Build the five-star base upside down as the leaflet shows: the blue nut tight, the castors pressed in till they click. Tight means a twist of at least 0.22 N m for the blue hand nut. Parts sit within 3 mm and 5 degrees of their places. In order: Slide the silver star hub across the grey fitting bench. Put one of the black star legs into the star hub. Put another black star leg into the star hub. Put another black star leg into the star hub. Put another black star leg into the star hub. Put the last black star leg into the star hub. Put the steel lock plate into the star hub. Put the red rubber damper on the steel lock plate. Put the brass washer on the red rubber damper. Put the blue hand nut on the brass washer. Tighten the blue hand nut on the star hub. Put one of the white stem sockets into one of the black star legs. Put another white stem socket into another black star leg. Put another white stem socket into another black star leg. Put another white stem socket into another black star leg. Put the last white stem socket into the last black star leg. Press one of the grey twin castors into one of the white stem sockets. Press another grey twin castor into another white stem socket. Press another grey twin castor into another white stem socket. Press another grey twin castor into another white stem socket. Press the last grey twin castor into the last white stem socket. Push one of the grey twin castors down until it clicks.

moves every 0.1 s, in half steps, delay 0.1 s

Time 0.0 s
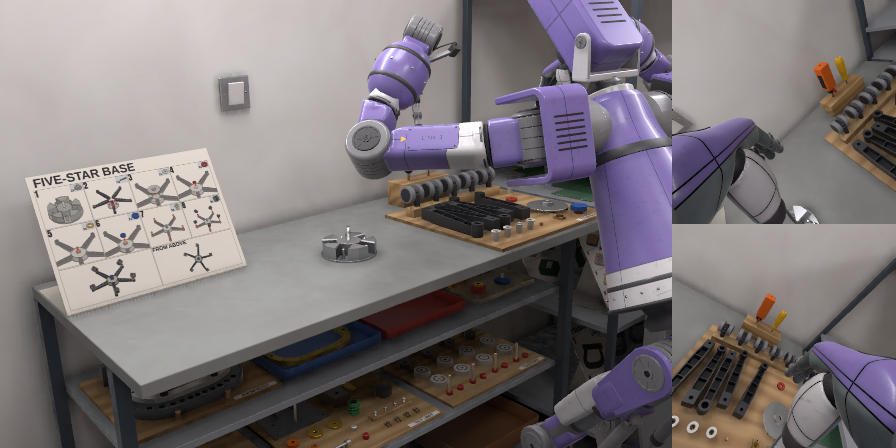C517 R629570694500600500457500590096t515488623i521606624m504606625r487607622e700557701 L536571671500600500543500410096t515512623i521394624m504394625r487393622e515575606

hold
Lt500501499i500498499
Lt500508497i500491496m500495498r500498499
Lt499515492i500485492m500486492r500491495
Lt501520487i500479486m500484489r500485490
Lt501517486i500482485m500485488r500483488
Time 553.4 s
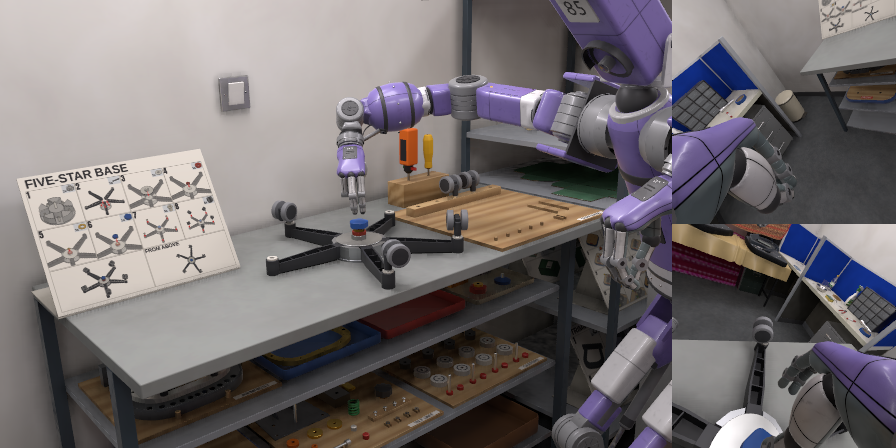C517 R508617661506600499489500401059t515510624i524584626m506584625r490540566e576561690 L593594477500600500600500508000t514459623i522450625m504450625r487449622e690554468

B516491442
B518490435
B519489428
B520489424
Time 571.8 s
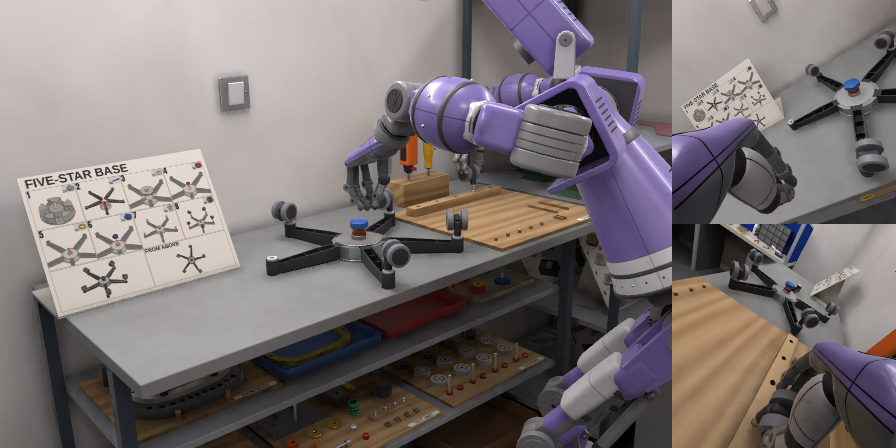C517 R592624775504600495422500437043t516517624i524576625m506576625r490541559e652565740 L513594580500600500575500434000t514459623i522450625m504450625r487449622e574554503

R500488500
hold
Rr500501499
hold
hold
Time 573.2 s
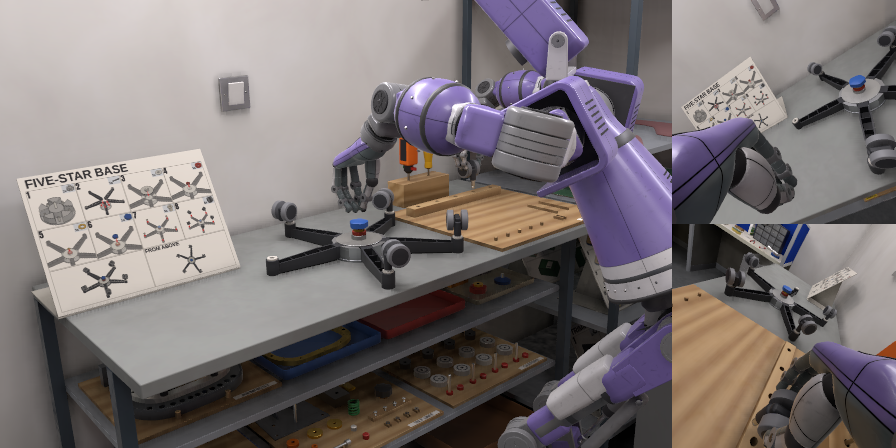C517 R591621769504600495420500440043t516517624i524576625m506576625r490543556e651564733 L507594577500600500573500432000t514459623i522450625m504450625r487449622e567554499

B506525488
B506527487
B506530486
B507531485
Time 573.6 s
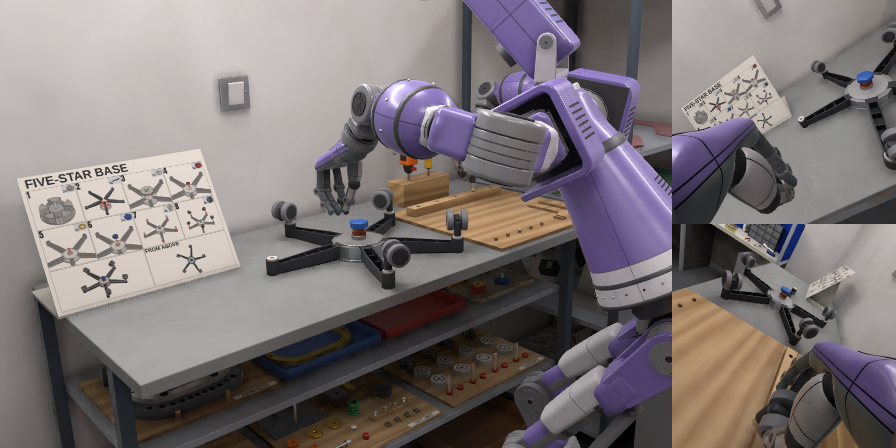C517 R590621762504600494418500443043t516517624i524576625m506576625r490543556e648564725 L498594573500600500571500429000t514459623i522450625m504450625r487449622e556554493

B508533484
B508535483
B508537483
B509538482
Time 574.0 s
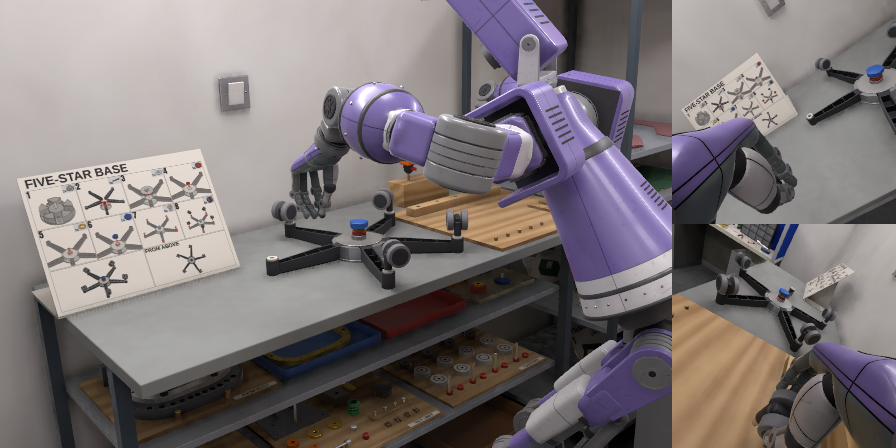C517 R587621754503600494415500447043t516517624i524576625m506576625r490543556e644564713 L487594569500600500567500426000t514459623i522450625m504450625r487449622e542554486

B509538482
B509540481
B509540481
B509541480
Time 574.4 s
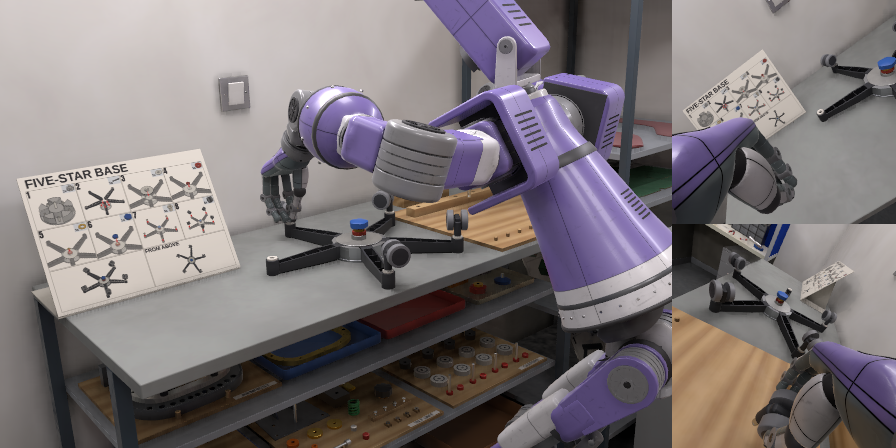C517 R584621743503600494413500451043t516517624i524576625m506576625r490543556e639564700 L474594564500600500563500422000t514459623i522450625m504450625r487449622e524554479

B509541481
B510541481
B510542480
B509541480
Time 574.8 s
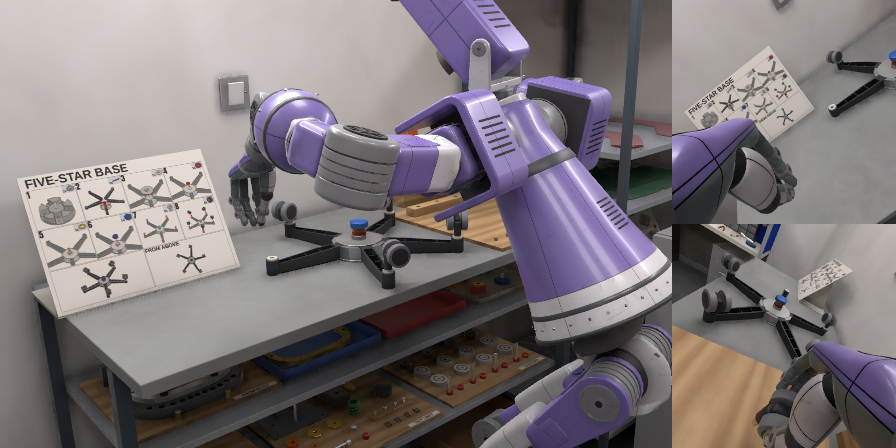C517 R580621732503600494410500456043t516517624i524576625m506576625r490543556e632564687 L460594560500600500559500419000t514459623i522450625m504450625r487449622e505554472

B509540481
B509540481
B509540481
B509538482
